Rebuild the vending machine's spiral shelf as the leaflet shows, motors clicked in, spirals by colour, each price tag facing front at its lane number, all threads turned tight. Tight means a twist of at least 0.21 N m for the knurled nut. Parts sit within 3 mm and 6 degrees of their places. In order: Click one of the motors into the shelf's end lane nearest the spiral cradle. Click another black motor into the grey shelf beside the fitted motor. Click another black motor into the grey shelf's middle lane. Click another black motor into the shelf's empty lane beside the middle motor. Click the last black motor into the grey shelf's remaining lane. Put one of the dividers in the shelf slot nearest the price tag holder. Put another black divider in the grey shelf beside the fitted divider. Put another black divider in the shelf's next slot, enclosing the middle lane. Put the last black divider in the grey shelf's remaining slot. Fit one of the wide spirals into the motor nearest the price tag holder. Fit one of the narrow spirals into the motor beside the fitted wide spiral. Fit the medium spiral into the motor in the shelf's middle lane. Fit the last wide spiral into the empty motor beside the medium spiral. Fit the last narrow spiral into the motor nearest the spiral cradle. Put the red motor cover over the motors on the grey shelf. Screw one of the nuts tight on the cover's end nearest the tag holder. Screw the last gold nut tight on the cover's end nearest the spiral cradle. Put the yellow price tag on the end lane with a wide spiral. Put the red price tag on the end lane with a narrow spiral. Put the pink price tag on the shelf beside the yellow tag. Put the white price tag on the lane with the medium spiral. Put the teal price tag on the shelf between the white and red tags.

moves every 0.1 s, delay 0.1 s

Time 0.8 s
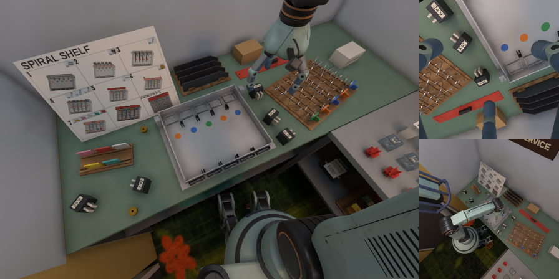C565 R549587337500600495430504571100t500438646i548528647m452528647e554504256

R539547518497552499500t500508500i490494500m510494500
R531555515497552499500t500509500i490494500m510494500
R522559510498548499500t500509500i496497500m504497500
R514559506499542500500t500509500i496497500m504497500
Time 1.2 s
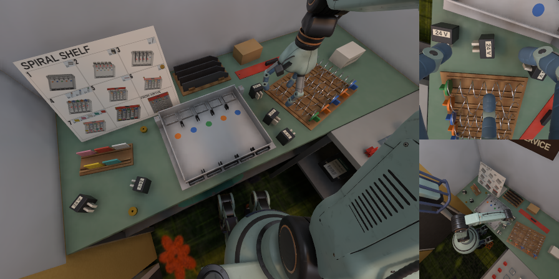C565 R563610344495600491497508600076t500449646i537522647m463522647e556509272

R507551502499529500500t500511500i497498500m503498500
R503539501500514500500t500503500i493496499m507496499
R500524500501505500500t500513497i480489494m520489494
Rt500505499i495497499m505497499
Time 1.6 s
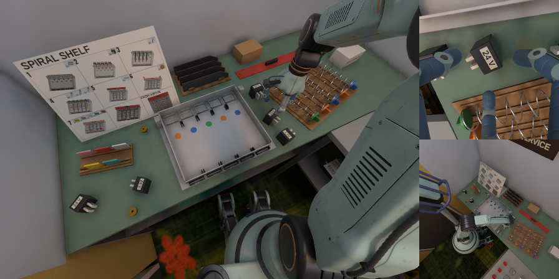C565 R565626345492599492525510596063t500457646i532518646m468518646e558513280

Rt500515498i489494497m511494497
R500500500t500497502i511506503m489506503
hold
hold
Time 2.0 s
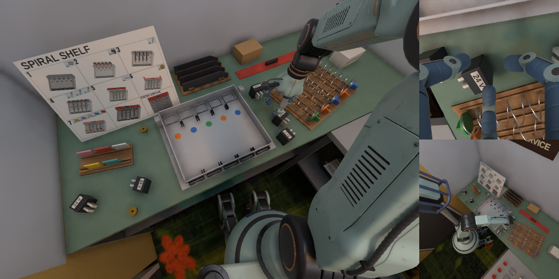C565 R565627345492599493525509596049t500465646i527515645m473516645e558513280

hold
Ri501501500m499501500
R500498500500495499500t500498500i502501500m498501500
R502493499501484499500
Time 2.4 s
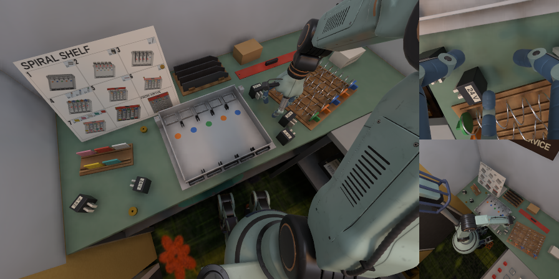C565 R565627345493599492522509597063t500460647i534520647m466520647e558513280

R505490497503472499500i501501500m499501500
R510492495504461498500
R513496494504455498500
R514499494504455499500
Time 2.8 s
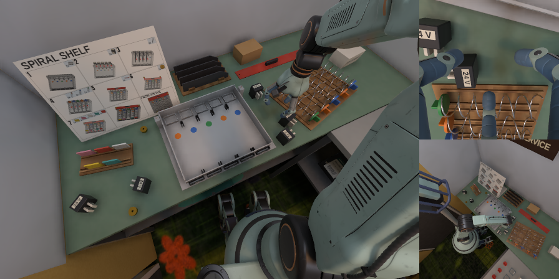C565 R568624343498600495478504597066t500459647i535520647m465520647e557512277

R512503494504462500500
R509509495503474500500
R504511497501486500500
R502507500
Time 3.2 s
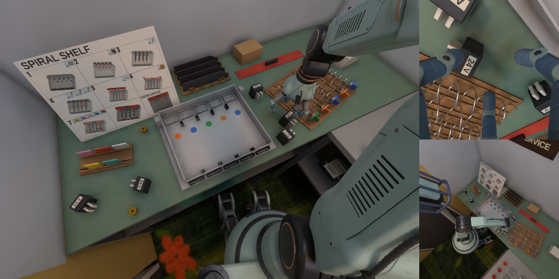C565 R573627341500600500434500575066t500459647i535520647m465520647e558510275

R501502500500499500500
hold
hold
R512492498500502500500
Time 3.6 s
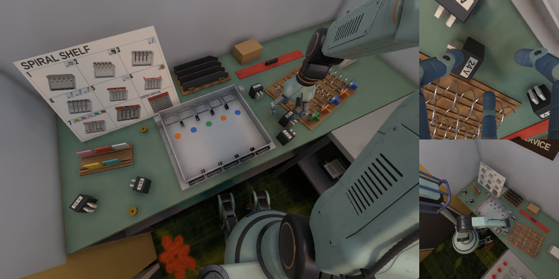C565 R573627341500600500433500574066t500459647i535520647m465520647e558511275

R523486497500503500500
R524496496500503500500
R518510497
R509510499
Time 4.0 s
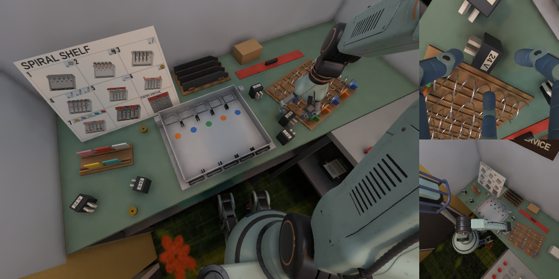C565 R581625340500600500436500577066t500459647i535520647m465520647e560510274

hold
R500500500
hold
R500502500
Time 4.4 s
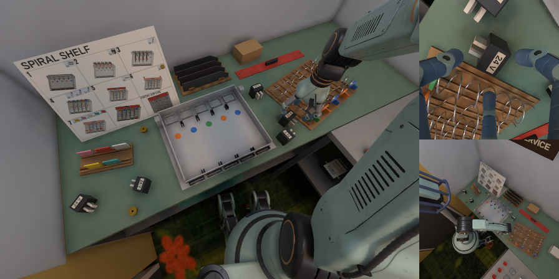C565 R583627340500600500436500577066t500459647i535520647m465520647e561511275

R500510500
R500518501
R500520501
R500518500
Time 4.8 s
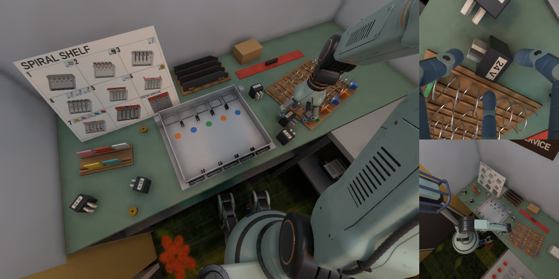C565 R583632340500600500436500577066t500459647i535520647m465520647e561512278

R500510499
R500503500
hold
Rt500505500i496498500m504497500
R500500500
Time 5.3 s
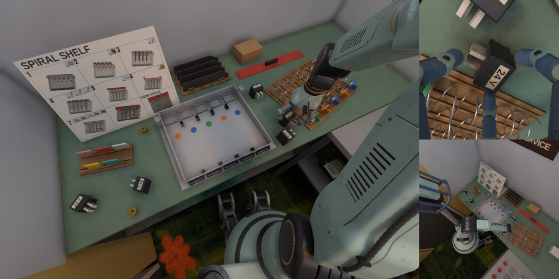C565 R583636340500600500436500577066t500459647i535520647m465520647e562514280

Rt500506500i496498500m504498500
Rt500506500i496497500m504498500
Rt500506500i496497500m504498500
Rt500506500i496497500m504498500
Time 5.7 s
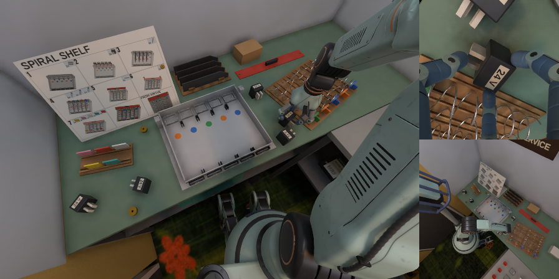C565 R583636340500600500436500577054t500466647i531518647m469518647e562514280

Rt500506500i500501500m500501500
Rt500506500i500501500m500501500
Rt500506500
Rt500506500
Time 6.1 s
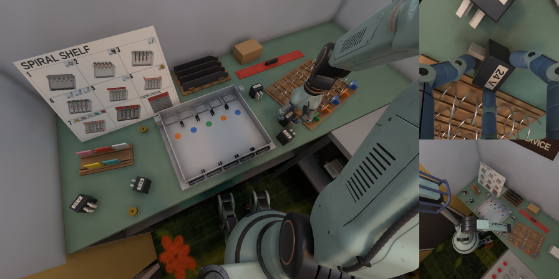C565 R583636340500600500436500577048t500474647i531517647m470517647e562514280

Rt500506500
Rt500506500
Rt500506500
Rt500501499i498499499m501499499
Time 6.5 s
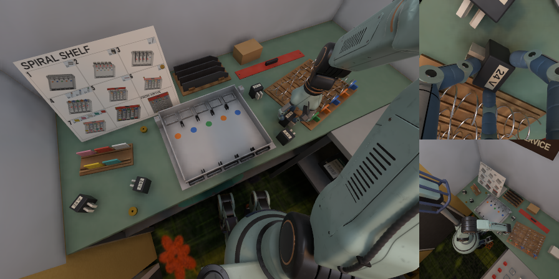C565 R583636340500600500436500577043t500482647i531517647m470518647e562514280

Rt500510494i484491494m516490494
Rt500520488i470483486m529483486
Rt500527483i463479478m537479478
hold
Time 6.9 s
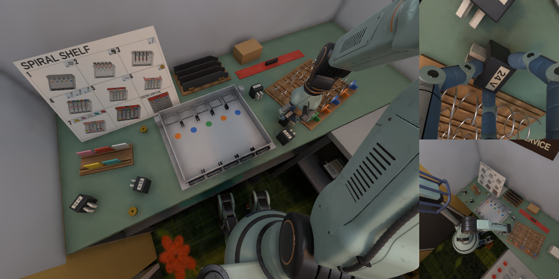C565 R583636340500600500436500577037t500484645i528516646m472515646e562514280

Rt500525485i465481479m536481479
Rt500524485
Rm536482479
R500498500
R500488500
R499476501
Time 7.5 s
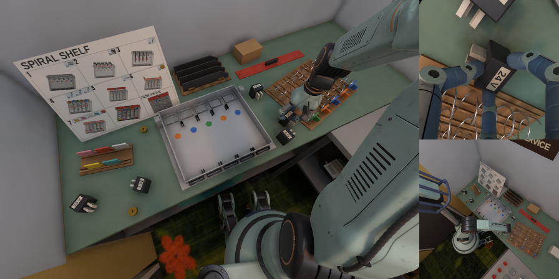C565 R583636340500600500436500577036t500486645i528515646m472515646e562514280

R496462504500502500500
R492453508500503500500
R485451518500504500500
R477457527500505500500
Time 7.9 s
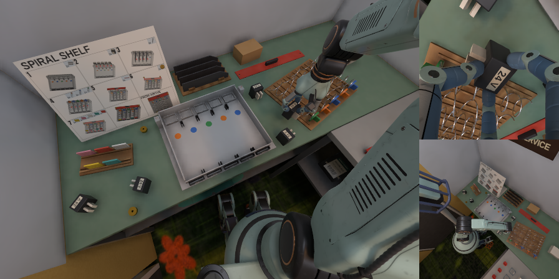C565 R581621342500600500438500578036t500486645i528515646m473515646e560510273

R469469536500506500500
R463482541500506500500
R459493542500506500500i464482479
R456498540500506501500
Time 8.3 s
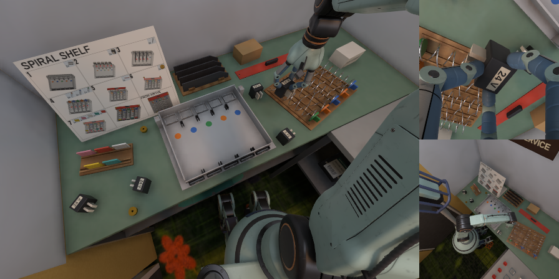C565 R568607356501600500444500583036t500486645i528515646m473515646e557511276

R450500532500505501500
R446501521501505500500t500523486m537482478
R443502510501506500500
R443506502501506501500
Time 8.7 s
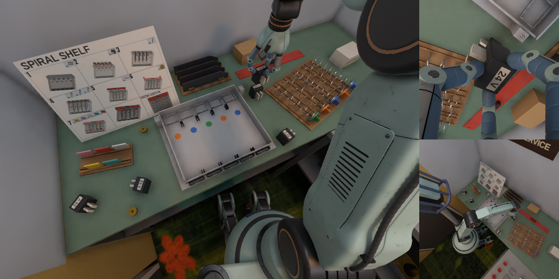C565 R544606370501600500453501588036t500486645i528515646m473515646e550518288

R453519498501504501500
R466532497500503501500
R482534498
R495526499
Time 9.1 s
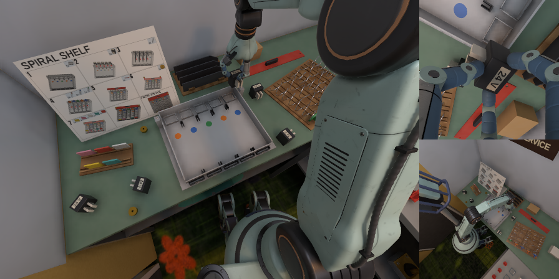C565 R526614370501600500458500591036t500486645i528515646m473516646e545521291

R500513499
R501504499i463483478m537483478
hold
hold
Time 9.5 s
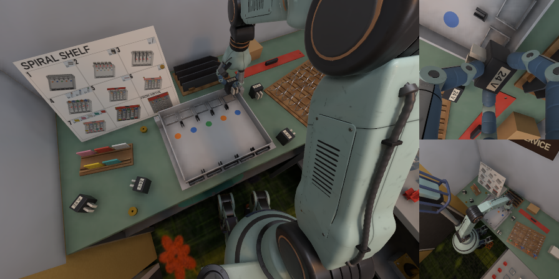C565 R525621369500600500458500591036t500486645i528515646m473516646e544523293

R499508499502501500500
R498516498504502501500
R498519498503501501500
R500518499
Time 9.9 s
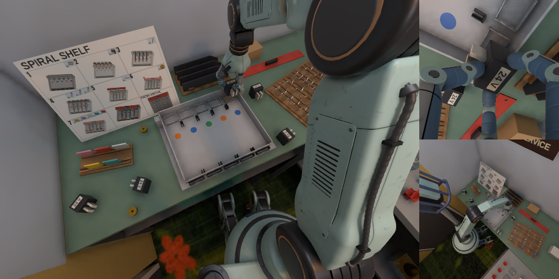C565 R524626369499600503460497591036t500486645i528516646m473516646e544523293

R500516500
R500514500
R500512499
R500512500t500522487m538483477
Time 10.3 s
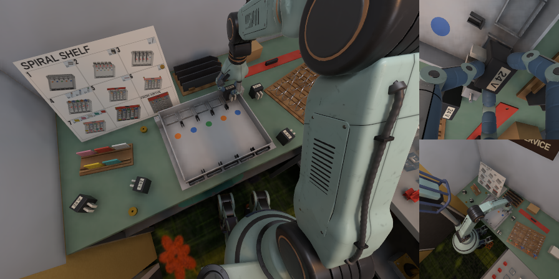C565 R524632369499600503460497591036t500486645i528516646m473516646e543524295

R500512500
R500515500
R500515501t500524485i465480479m534480479
R500514501
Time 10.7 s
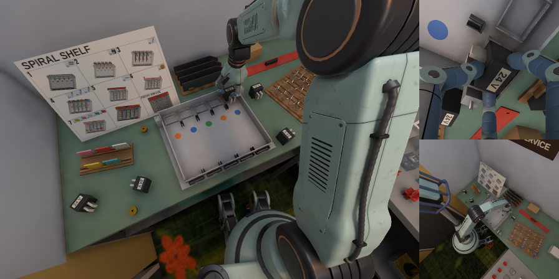C565 R524634369499600505460495591035t500486644i528516645m473516645e543525296

hold
hold
R500508501
R500502501
R500500501
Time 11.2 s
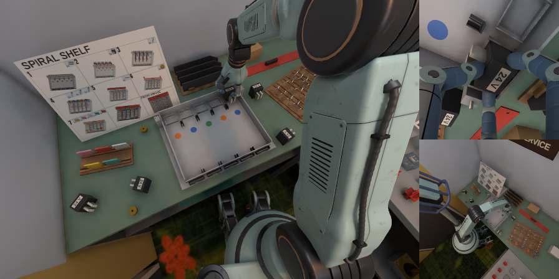C565 R524634369499600504460496591035t500486644i528515645m473515645e543525296

R500498501
R500498501
R500498501
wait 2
R500499501
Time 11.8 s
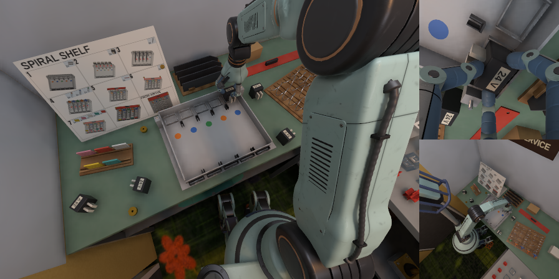C565 R524634369499600503460497591036t500486645i528515645m473515645e543525295

R500500501t500519489i472485487m527485487
Rt500507497i490495497m510495497
Rt500499500i501500500m499500500
Rt500498500i502501500m498501500
hold
hold
Ri499500500
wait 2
R500489500t500501499
R501477500500503500500
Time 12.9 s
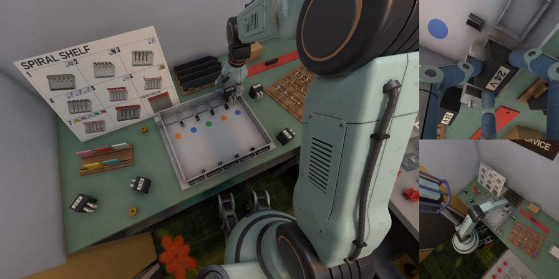C565 R524634369499600504460496591042t500482645i531516646m470516646e543525295

R507471502500516500500i498500499m501500500
R514472504499531500500t500485501i504504500m496503500
R522480506499543500500t500477502i509507501m492506501
R527488508499552500500t500480502i507505501m494504501
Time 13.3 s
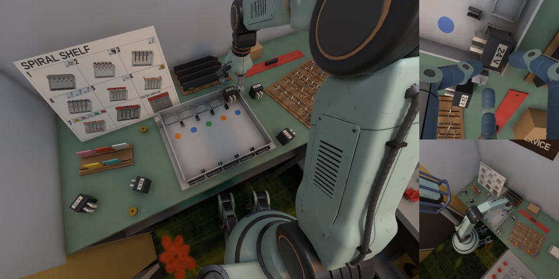C565 R527623370500600503482497598044t500480645i530516645m470517646e545522292

R529494508499555500500i502501501m498502501
R530497508499556500500t500496500
R530500508499556500500
R529502508499555500500i499500500
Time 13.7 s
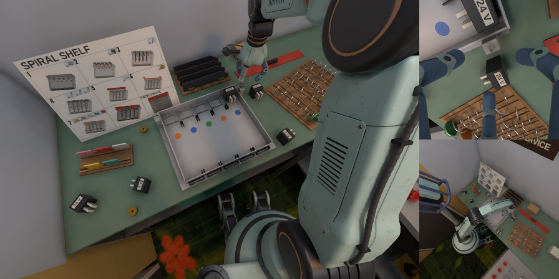C565 R541619373501600501567499574066t500460647i536520647m465521647e550523294

R528506508500553500500
R526510507500548500500
R519517505500534500500
R510521503500518500500
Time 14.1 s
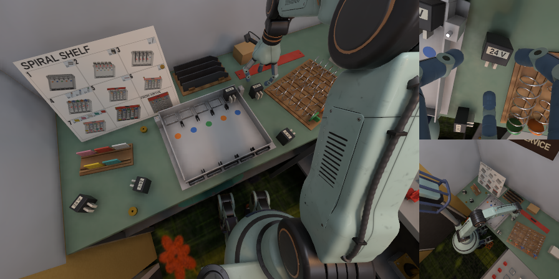C565 R552621376500600500599500515066t500459646i535520647m465521647e553525297

R504514501501508500500
R501505500
hold
hold
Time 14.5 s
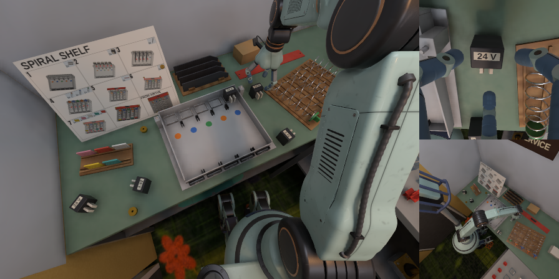C565 R555627377500600500600500497066t500459646i535520647m465521647e554527299

R499509498500503499500
R498518496499505499500
R498520497499504500500
R499517499
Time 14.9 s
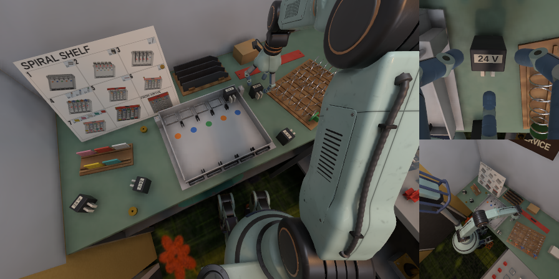C565 R554632376500600500600500493066t500459646i535520647m465521647e554528300

R500510499
hold
hold
Rt500505500i495497500m505497500
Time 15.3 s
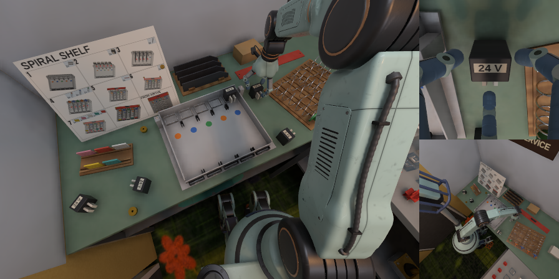C565 R554636376500600500600500492066t500459646i535520647m465521647e554529301

hold
Rt500505500m505497500
Rt500505500i495497500m505497500
Rt500505500i495497500m505497500
